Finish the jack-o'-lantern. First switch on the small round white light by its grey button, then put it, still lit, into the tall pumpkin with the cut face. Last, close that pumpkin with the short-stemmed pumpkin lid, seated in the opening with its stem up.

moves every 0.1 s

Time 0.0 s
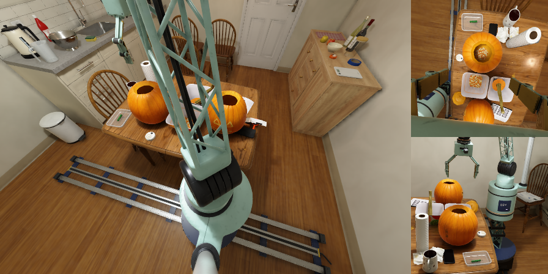C554 R418582438500600500529500596176e470447345

R500500500500500500460
R497506491500505500460
R492516478500512500460
R489523469500517500460
R489527467500519500460
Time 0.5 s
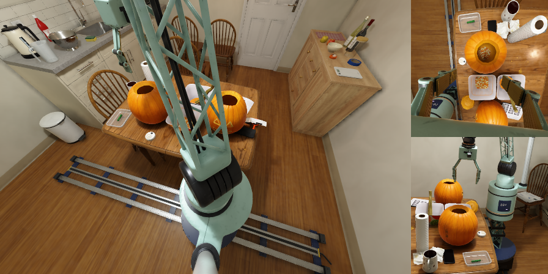C554 R414589429500600500547500588136e468446342

R490529468500519500460
R490530470500519501460
R490531471499519501460
R491533473499518501460
R491535475499518501460
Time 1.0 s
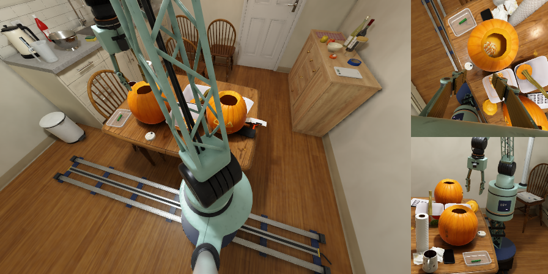C554 R409606413500600501575499566076e464447339

R492536476499519501473
R492537478499519501500
R493538479499519501500
R494539481500519501500
R495540483500519500500
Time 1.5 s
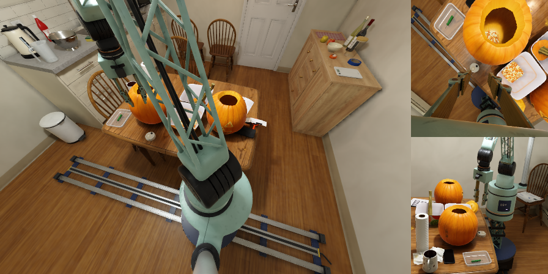C554 R405627402500600501594499535056e454451344

R495541485499519500500
R495542487499519501500
R496542489500519501500
R497542490500519501500
R497543492500519501500
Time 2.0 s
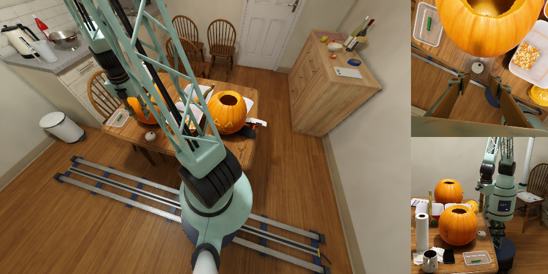C554 R403650396501600500600499499056e441460354

R498543495500519501500
R499542496500518501500
R500540498500517501500
R500527498501512501500
R500511499
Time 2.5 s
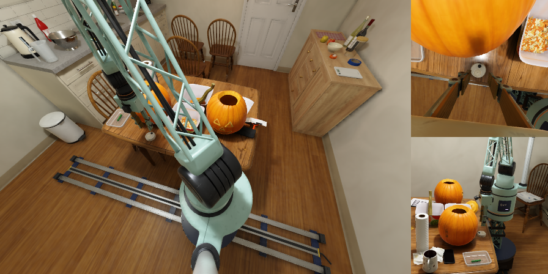C554 R402669394500600500596500471056e429473365

hold
hold
R500501501500500500460
R501505502502499498460
R501510504504499496460
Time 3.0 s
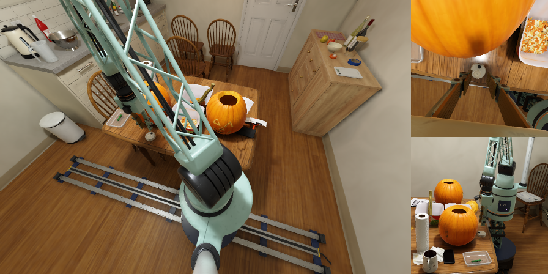C554 R402670395502600502596499472041e428473366

R500512505505499496460
R500512506506499496466
R501511505506498496500
R500511505506499497500
R500511505505500499500
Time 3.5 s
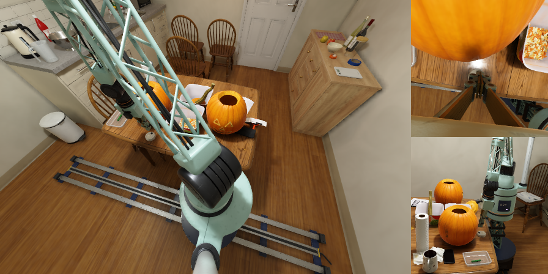C554 R403676397507599510596496474000e420479366

R500511504505500500500
R501512504504500500500
R500512504504500500500
R500512505504500501500
R500511504503501502500
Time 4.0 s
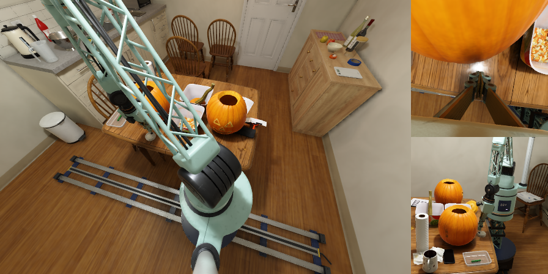C554 R403684400507598517596498473000e415484369

R500512503
R500511502501501501500
R499509501
R500508500
R500508500
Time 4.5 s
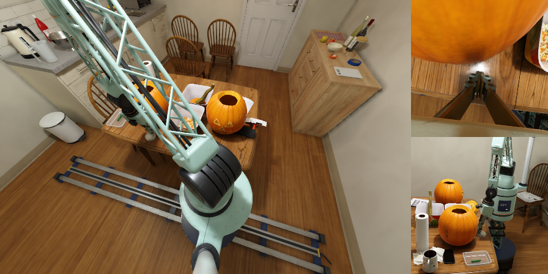C554 R403689400506598518596500472000e412489372

R500508500
R500510500
R500510500
hold
hold
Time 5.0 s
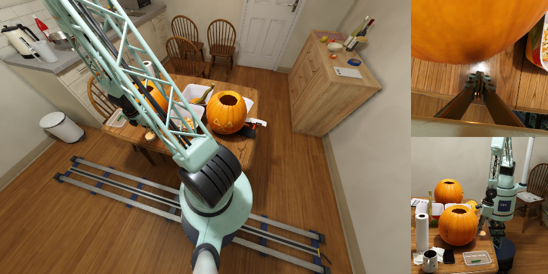C554 R403690400505598518596500472000e411490373

R500497500500500500540
R500486499500500500540
R499482497500499500540
R497484495499499499540
R498491494497500499534
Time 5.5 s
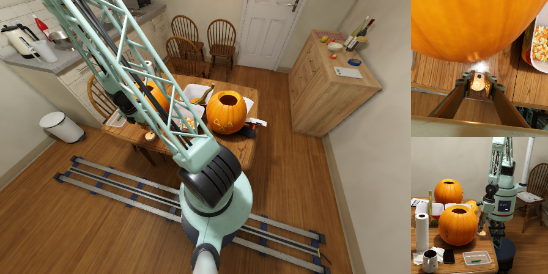C554 R403683399505598517596500473039e415484369

R497498493496500500500
R497501493496500501500
R498501493496500501500
R498500493495500501500
R497502493495500501500
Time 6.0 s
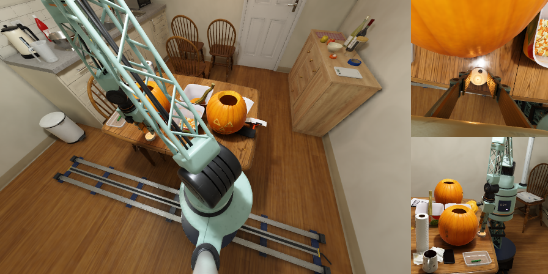C554 R401683395504599510596499473052e416483369

R497503492496500502500
R497504493496500502500
R499504493496500502500
R498505493496500502500
R498505494497500502500
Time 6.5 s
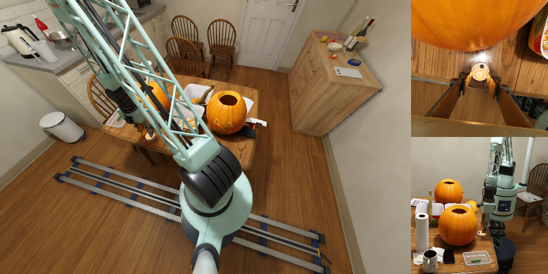C554 R400685391501600504596500473052e416484371

R498508497497500502500
R500513498
R500515500498501501500
R500512499498501500500
R501507500
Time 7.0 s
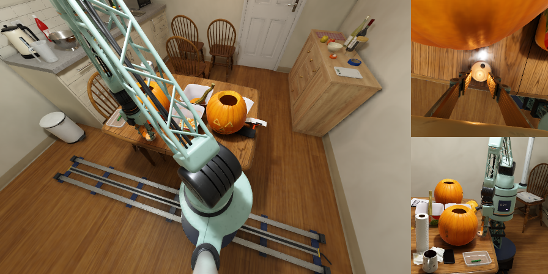C554 R399690391500600500596500472052e415489375

R500504500500499500490
R500504500500500500490
R500504499500500500490
R501504499500500500483
hold
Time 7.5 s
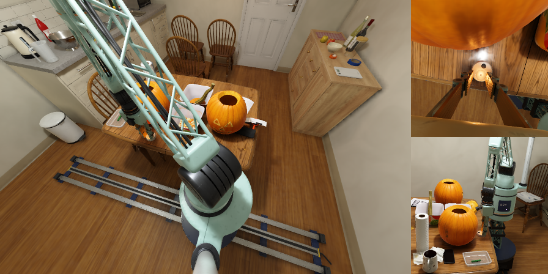C554 R399690391500600500596500472042e414489375

hold
hold
hold
hold
hold
R499485497
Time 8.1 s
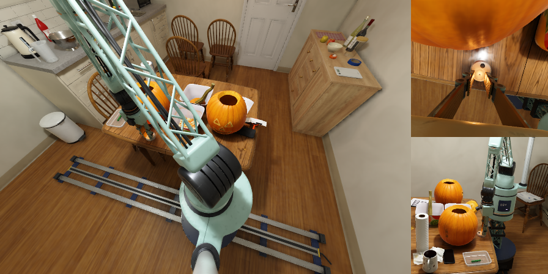C554 R399690391500600500596500472033e415489375

R497466495500499500500
R497450495500497500500
R496447497499495500500
R495445499499493499500
R494443501499490499500
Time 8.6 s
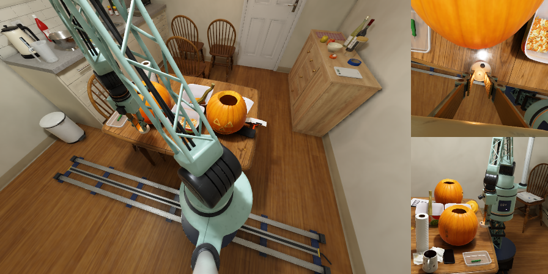C554 R397663389500600501598500480033e427471360

R493444503499489500500
R493445506499489500500
R492445508500490500500
R491446511500490499500
R491446514500489499500
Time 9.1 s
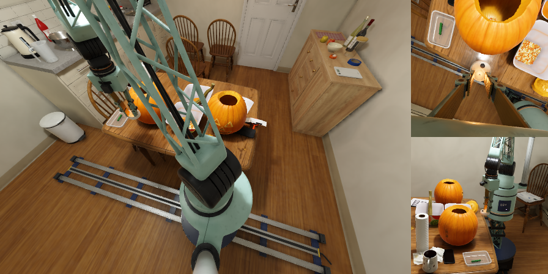C554 R393633393500600500600500500033e443455345

R490448517500489499500
R490449520500489500500
R488450523500490500500
R488452526500490500500
R487454529500489500500
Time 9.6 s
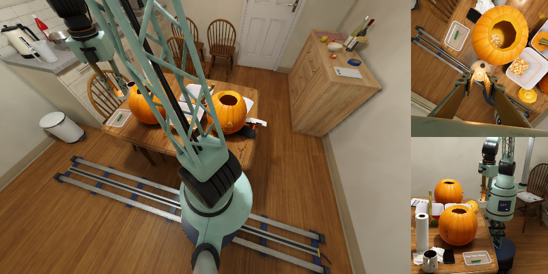C554 R387607405500600500598500520033e452450338

R486457533500489500500
R485460537500490500500
R484464541501490499500
R484468544501489500500
R483474547501489500500
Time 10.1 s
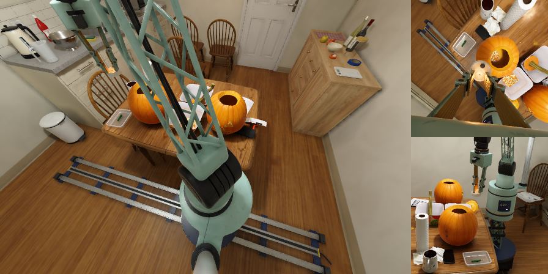C554 R380588423500600499593500537033e451452345

R483480549502490500500
R482489552502490500500
R483496554502489501500
R483508554502489501500
R484518550502490501500
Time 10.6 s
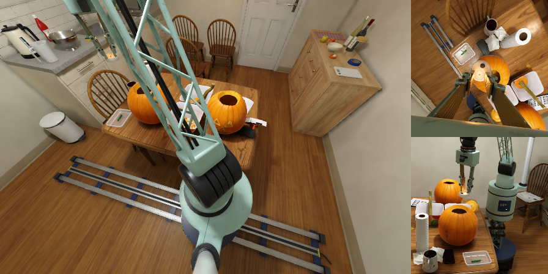C554 R370584452501600498583501556033e441465363

R486531545502490501500
R488540538502490501500
R492547528503490501500
R495549520503490501500
R497547512503491501500
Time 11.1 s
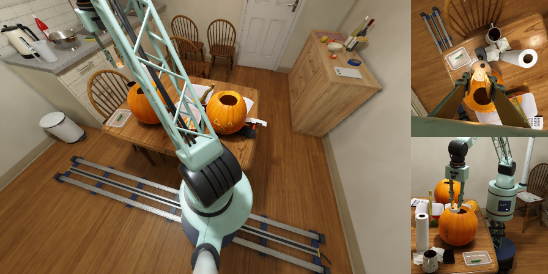C554 R365606467501600499571501571033e432480379

R499540507502492501500
R500523502
hold
R500500500
hold
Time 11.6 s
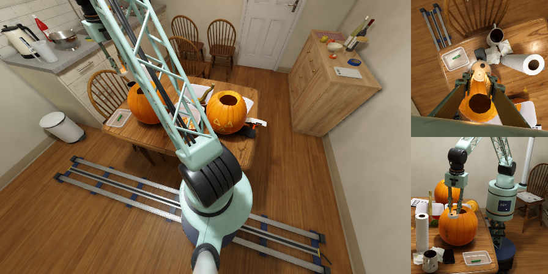C554 R365615469500600500567500574033e431483382

hold
hold
B499500500
B495500500
B489500500
B482500500
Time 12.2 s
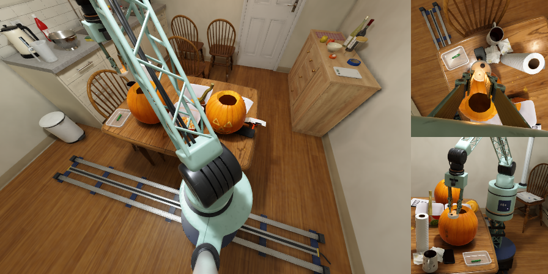C554 R365615469500600500567500574033e431484382

B476500500
B470500500
B465500500
B460500500
B455500500
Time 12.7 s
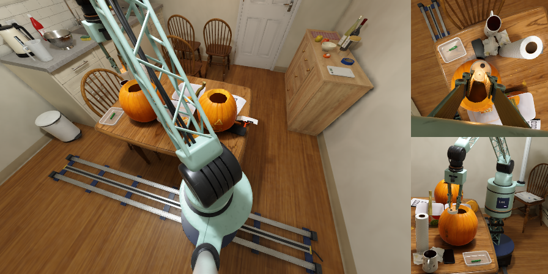C554 R365615469500600500567500574033e431484382

B450500500
B446500500
B443500500
B440500500
B436499500
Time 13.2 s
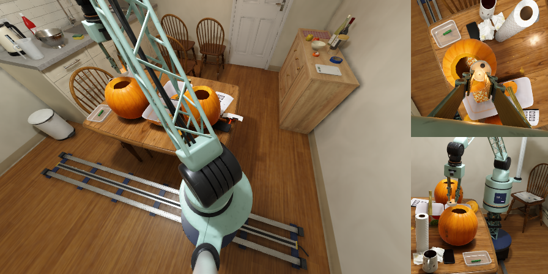C554 R365615469500600500567500574033e431484382

B434499500
B432500500
B431500501
B430500501
B429500500
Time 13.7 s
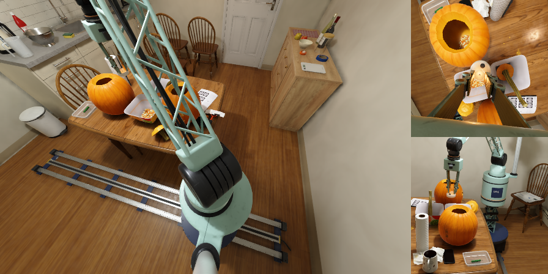C554 R365615469500600500567500574033e430484382

B429500500
B430500500
B432500500
B434500500
B436500500
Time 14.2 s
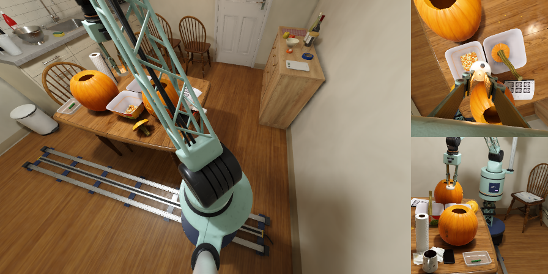C554 R365615469500600500567500574033e431483382

B439500500
B442500500
B445500500
B449500500
B454500500
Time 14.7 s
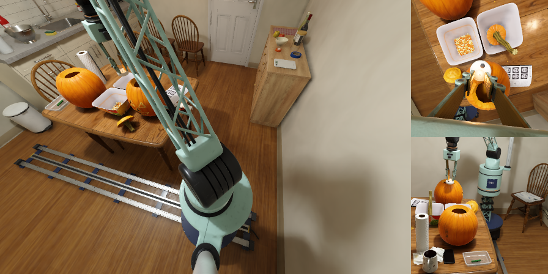C554 R365615469500600500567500574033e430483382

B459500500
B464500500
B470500500
B476500500
B481500500
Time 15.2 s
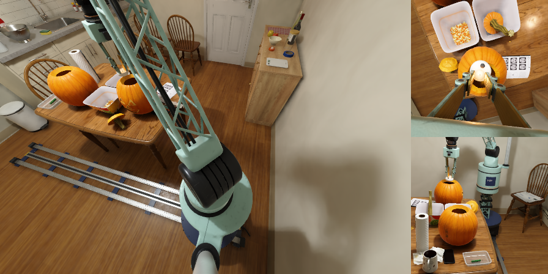C554 R365615469499600500567500574033e431483382

B487500500
B493500500
hold
hold
hold
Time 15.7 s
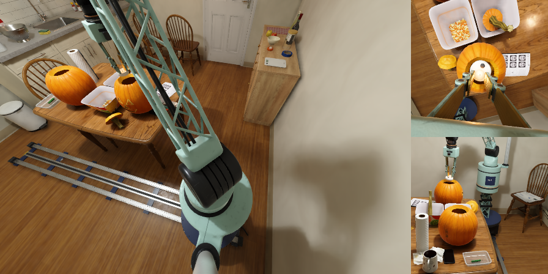C554 R365615469500600500567500574033e430483382

hold
hold
R503504500
R506507500
R507509500
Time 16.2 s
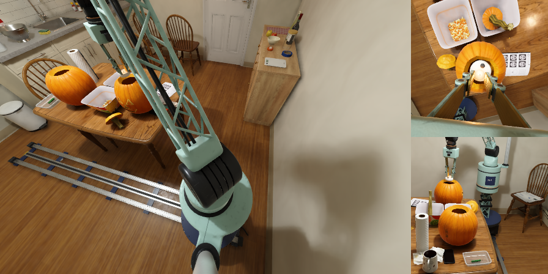C554 R367617469500600500567500574033e431483382

R506509499
R506509499
R506511500
R504523500
R501538500
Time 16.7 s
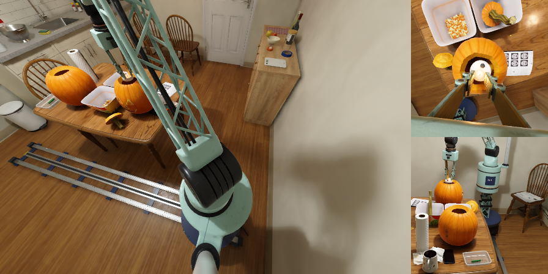C554 R369626468500600500567500574033e431485384

R500550501
R500553500
R500555500
R500554500
R501551500
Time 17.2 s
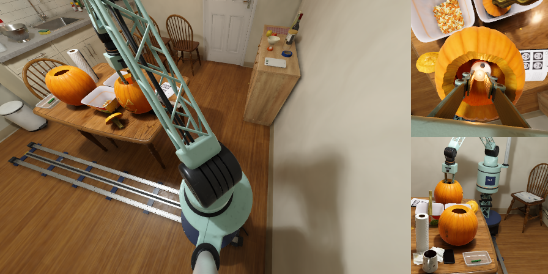C554 R369655468500600499567500574033e425497392

R500547500
R500538500
R500531500
R501523499
R500518500
